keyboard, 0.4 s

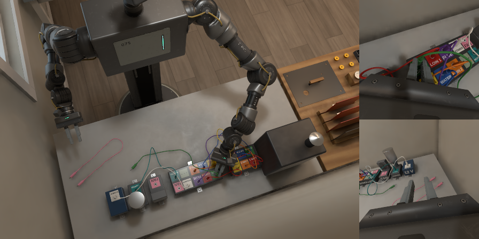R -441 1312 355, 30 34 -89, -95 0 -32, 26. L 214 1423 227, -23 71 -66, -94 0 33, 11. Base. Camera 1489, 2 94 33, 100 -2 0

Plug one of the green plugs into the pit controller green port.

L> r1 w1 z15
